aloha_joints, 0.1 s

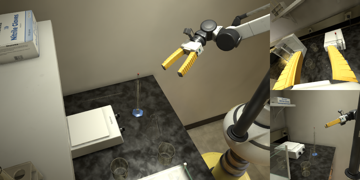R joints -31 4 133 67 84 111, 255 412 1243, -38 84 -38, 92 28 -29, 81. Torso joints 209. Camera -352 789 1860, 65 -22 -73, -33 -94 0
[-0.537, 0.066, 2.328, 1.178, 1.463, 1.929, 0.73, 0.209]

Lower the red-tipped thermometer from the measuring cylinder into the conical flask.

[-0.625, 0.031, 2.238, 1.021, 1.277, 1.987, 0.66, 0.209]
